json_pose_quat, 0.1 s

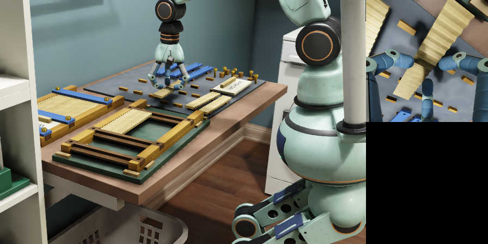R 400 -130 56, 0 -1 -100, 95 -30 1, 39, tips 0 -29 134, 22 14 132, -22 14 133. Base. Camera 148 1351 550, 12 -92 -38, -99 -15 4
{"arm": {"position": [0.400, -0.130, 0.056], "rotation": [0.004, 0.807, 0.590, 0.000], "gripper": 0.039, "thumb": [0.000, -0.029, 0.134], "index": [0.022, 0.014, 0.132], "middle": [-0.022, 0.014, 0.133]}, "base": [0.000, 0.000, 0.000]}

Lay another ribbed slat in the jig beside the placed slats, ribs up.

{"arm": {"position": [0.405, -0.075, 0.066], "rotation": [0.008, 0.804, 0.594, 0.005], "gripper": 0.024, "thumb": [0.000, -0.024, 0.132], "index": [0.021, 0.011, 0.131], "middle": [-0.022, 0.010, 0.132]}}
